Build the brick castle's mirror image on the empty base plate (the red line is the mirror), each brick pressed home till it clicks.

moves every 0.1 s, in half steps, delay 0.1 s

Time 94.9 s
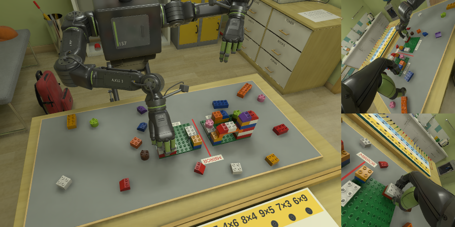C546 R499649360500600499529499404025t514528624i523568625m506568625r490543556l478542551e418603405 L556611448500600501530499595048t514485625i523421625m506421626r490460566l479461559e583593534

R496524503
R494528503
R494532503t505538483m500480492
R493536505
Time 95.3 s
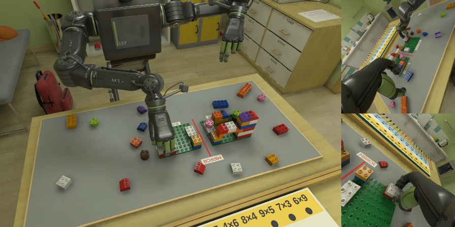C546 R499649361500600498529498404025t514529624i523569625m506569625r490543556l478542551e417603405 L556611448500600501530499595048t514485625i523421625m506421626r490460566l479461559e583593534

R493536505
R498500498502500502500
hold
hold
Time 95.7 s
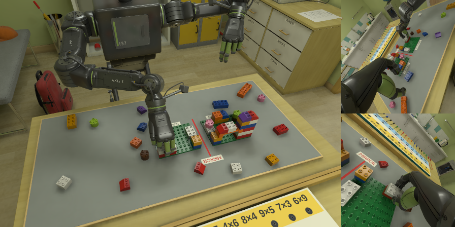C546 R499649360499600498529499404025t515528624i524568625m507569625r490543556l478542551e418603405 L557611447500600501530499595048t514485625i523421625m506421626r490460566l479461559e583593534

hold
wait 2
R498498502
hold
hold
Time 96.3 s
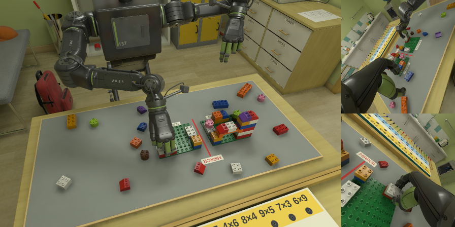C546 R499649360499600498529499404025t515528624i524568625m507568625r490543556l478542551e418603405 L557611447500600501530499595048t514485625i523421625m506421626r490460566l479461559e583593534

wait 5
Rt503528489i498485496m499486495
Rt501509498i500496499m500496499
Rt500499500i500501500m500501500
R498498502t500497500i500503500m500503500
Rt500496500i500504500m500503500
hold
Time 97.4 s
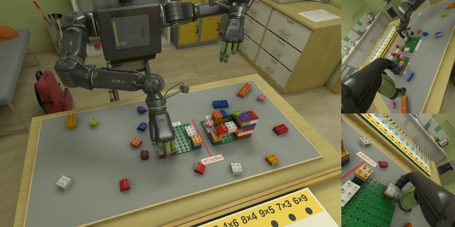C546 R499649360499600498529499404031t515525624i524571626m507571626r490543556l478542551e418603405 L557611447500600501530499595048t514485625i523421625m506421626r490460566l479461559e583593534

Rt500493500i500504500m500504500r500499502l500499501
Ri500502500m500502500r500497503l500498503
R496492499502500500500t500493500i500504500m500505500r500498506l501498506
R496478499r500499504l500500504
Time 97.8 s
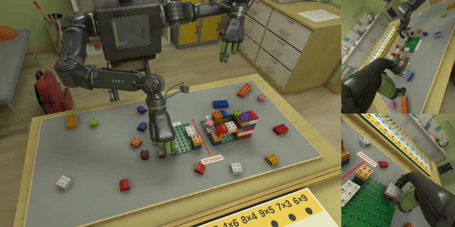C546 R499649360499600498529499404040t515520624i524575626m507575626r490541558l478541552e418603405 L557611447500600501530499595048t514485625i523421625m506421626r490460566l479461559e583593534

R494464501m499503500r500500503l500500502
R484462500500506500500r500500502l500500502
R468468496500516500500r500500502
R451478491500526500500r500500502
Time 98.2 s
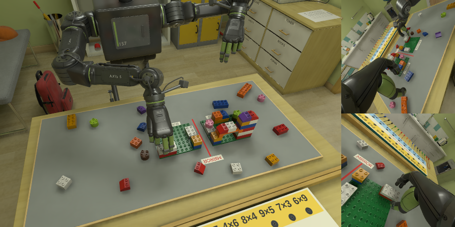C546 R497643360499600499526500403047t515516624i524578626m506578626r490540563l478540557e417600405 L557611447500600501530499595048t514485625i523421625m506421626r490460566l479461559e583593534

R437494488502532500500r500500502l500500501
R433516487502532498500r500500502
R441532490500528500500e468514498
R460528495500520500500l501499501e480510499
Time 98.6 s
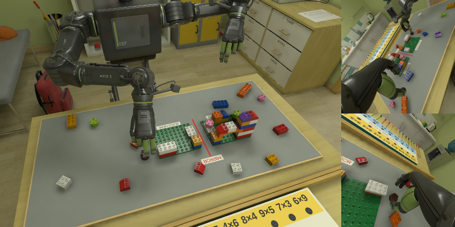C546 R484644357500600500503500400048t515515624i524578626m506578626r490540565l478540558e410601404 L557611447500600501530499595048t514485625i523421625m506421626r490460566l479461559e583593534

R480518499502510500500e490506501
R490510501
hold
hold
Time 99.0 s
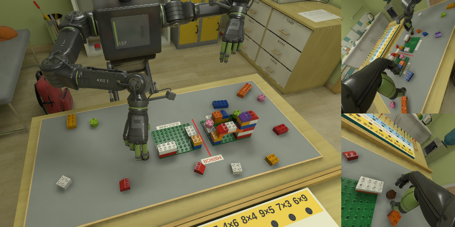C546 R480648357500600501496501400048t515515624i524578626m506578626r490540566l479539559e407602404 L557611447500600501530499595048t514485625i523421625m506421626r490460566l479461559e583592534

hold
hold
hold
R498496500
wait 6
R498504502498502500500
R499514504t500501501i500499500m500499500
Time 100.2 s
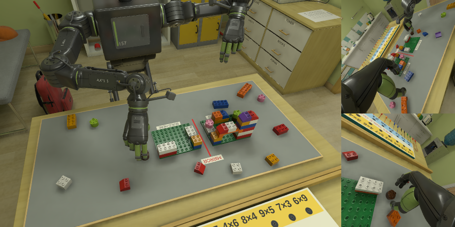C546 R480647357499600501496501400048t515515624i524578626m506578626r490540566l479539559e407602404 L557611447500600501530499595048t514485625i523421625m506421626r490460566l479461559e583592534

R499522504t501506500i500497500m500497499
R498524502t500503500m500497500
R498524502t501508499i499495499m500495499r500500499l500500499
R498520502t500502500i500497500m500497500r500500501l500500501
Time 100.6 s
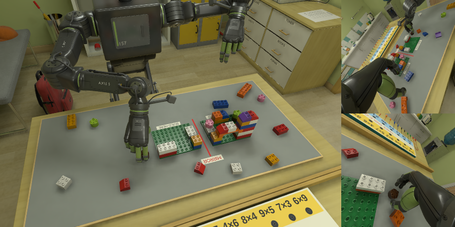C546 R480652357499600501496500400042t515519624i524575626m506576625r490540566l479539559e407605404 L557611447500600501530499595048t514485625i523421625m506421626r490460566l479461559e583592534

R498510502t500507499i500496499m500497499r500500499l500500499
R498504502t499502500i500497500m500496500r500500501l500500501
Rt500510500i500489500m500489500
Rm500489501
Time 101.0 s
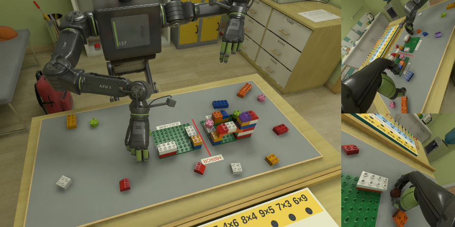C546 R480655357499600500496500400033t515524624i524571625m506572625r490540566l479539559e408606404 L557611447500600501530499595048t514485625i523421625m506421626r490460566l479461559e583592534

Rt500504499i500500499m500500499r500500499
R498500502t501514496i499497498m500497497r500500497l501500497
Rt503524491i498492497m500492495
Rt502523492i498489497m500490496r500500497
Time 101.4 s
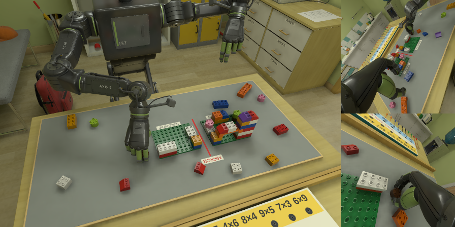C546 R480655357499600501496500400026t515527624i524568625m506568625r490540565l479539559e408606404 L557611447500600501530499595048t514485625i523421625m506421626r490460566l479461559e583592534

Rt502524492i498486497m500487496r500500497l501500497
Rt502523492i498485496m500487495r500500497
Ri498486496r500500497l500500498
Rr500500497l500500498
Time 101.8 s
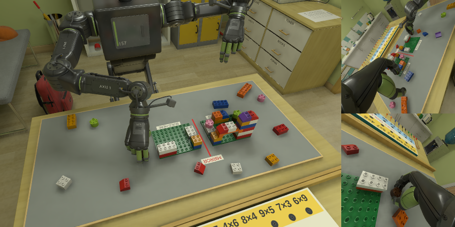C546 R480655357499600500496500400024t515529624i524568625m506568625r490540561l479539555e408606404 L557611447500600501530499595048t514485625i523421625m506421626r490460566l479461559e583592534

R498494502
R498486502r500501498l500501498 L498500500
R498474502 L507506491500496500500
R498462500 L519514480500492500500
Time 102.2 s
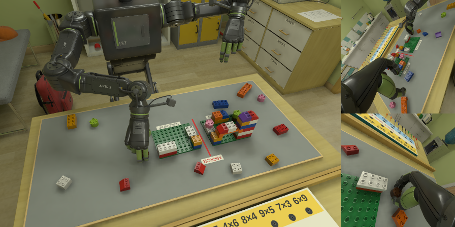C546 R480655357499600501496500400024t515529624i524568625m506568625r491540559l479539553e407606404 L557611447500600501530499595048t514485625i523421625m506421626r490460566l479461559e583592534

R498452500m499488496r499501498l500501499 L535522462500488500500
R497448504 L552530446500482500500
R504452517500494500500e494472499 L561536434498476498500
R512456530498486500500r500502499l500501499 L568540428498474498500
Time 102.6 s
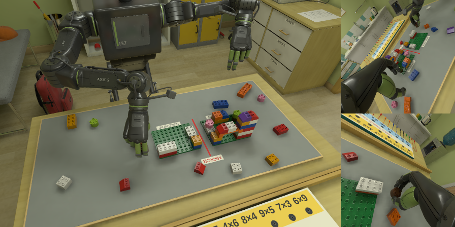C546 R480645357499600500495500400024t515529624i524568625m506568625r490541557l478541552e407602404 L565617439499600501520499598048t514485625i523421625m506421626r490460566l479461559e584591531

R521472551500476500500 L571544425498474500500
R527490568500470498500 L571550423498472500500
R529514572500468498500 L571552423498472498500e499480435
R528532566502470500500 L571552425498474498500
